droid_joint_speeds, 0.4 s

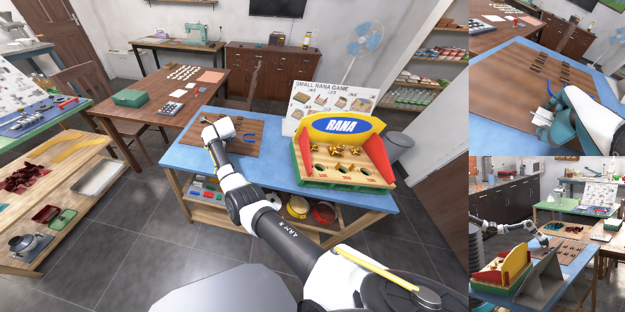R joints 55 -9 50 -22 -64 49, 731 -159 826, 15 21 -97, 81 -58 -1, 25, tips 15 19 124, 15 75 126, 6 43 74, -10 40 66, -21 39 59. Torso joints 276. Base. Head -17 41. Camera 119 -27 1375, 66 -22 -72, -30 -95 3

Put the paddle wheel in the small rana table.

[0.00, 0.00, 0.00, 0.00, 0.00, 0.00, 0.82, 0.000, 0.011, 0.001, 0.000, -0.018, 0.000, 0.000, 0.000, 0.000, 0.000, 0.000, 0.000, 0.000, 0.000, 0.000, 0.000, 0.000, 0.000, 0.000, 0.00, 0.00]
